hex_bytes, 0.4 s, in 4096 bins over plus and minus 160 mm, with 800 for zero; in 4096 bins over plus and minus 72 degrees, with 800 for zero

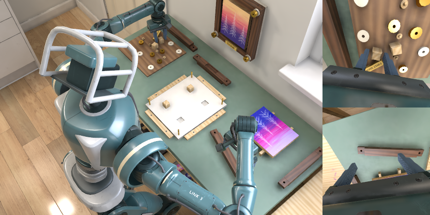R 198 1138 593, 0 100 0, -60 -1 80, 110. L -91 1226 1330, 1 100 -1, -92 0 -39, 38. Base. Camera 1261, -6 81 59, 100 7 0

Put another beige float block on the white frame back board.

8008008008008008000008037FD802800800800DFE800800800
